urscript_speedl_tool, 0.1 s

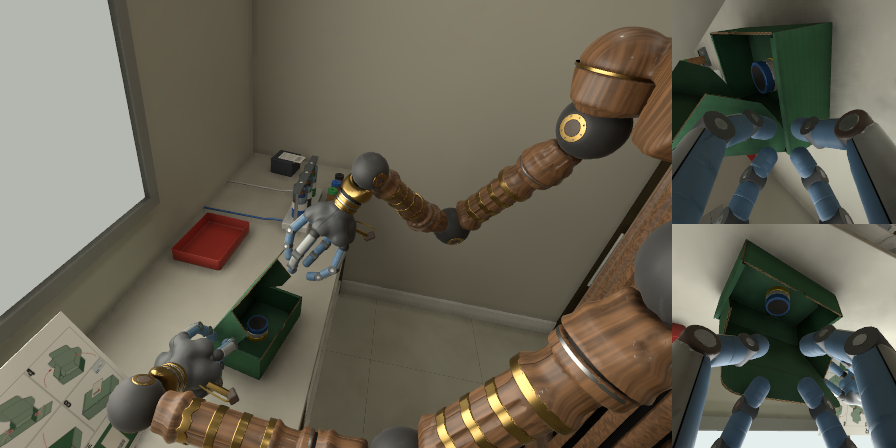R -15 599 705, -47 87 -15, -44 -37 -82, 50, tips 0 -35 179, 35 0 179, 0 35 178, -35 0 179. L -191 749 558, 18 56 81, 44 69 -58, 28, tips 0 24 179, 24 0 179, 0 -23 179, -23 0 179. Base. Camera 846, 6 56 83, 99 -12 0

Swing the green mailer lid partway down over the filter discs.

speedl(in_tool([-0.024, 0.140, 0.010, 0.44, -0.27, -0.44]), a=5) # right
rq_move(190) # right
set_thumb([0.000, 0.000, 0.000]) # right
set_index([0.000, 0.000, 0.000]) # right
set_middle([0.000, 0.000, 0.000]) # right
set_ring([0.000, 0.000, 0.000]) # right
speedl(in_tool([-0.036, -0.015, 0.016, -0.05, 0.22, -0.22]), a=5) # left
rq_move(219) # left
set_thumb([0.000, 0.000, 0.000]) # left
set_index([0.000, 0.000, 0.000]) # left
set_middle([0.000, 0.000, 0.000]) # left
set_ring([0.000, 0.000, 0.000]) # left
set_base([0.000, 0.000, 0.00])
